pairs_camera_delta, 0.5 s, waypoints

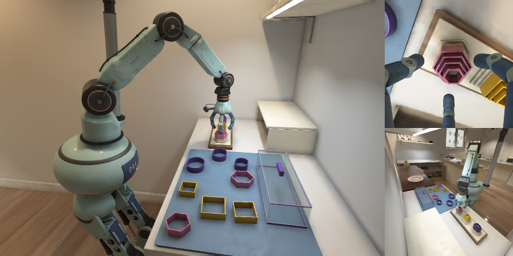R 151 3 1118, 1 92 38, 19 -38 90, 75, tips 0 -45 146, 39 23 146, -39 23 146. Base. Camera 525, -2 -92 -38

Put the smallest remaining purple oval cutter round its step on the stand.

position x=+14 y=-1 z=-59 rotation rx=+0.4 ry=+16.5 rz=+7.2 grip=+1 thumb thumb_x=+0 thumb_y=+0 thumb_z=+0 index index_x=+0 index_y=+0 index_z=+0 middle middle_x=-1 middle_y=+1 middle_z=+0 | base forward=+0 left=+1 turn_left=+0.0
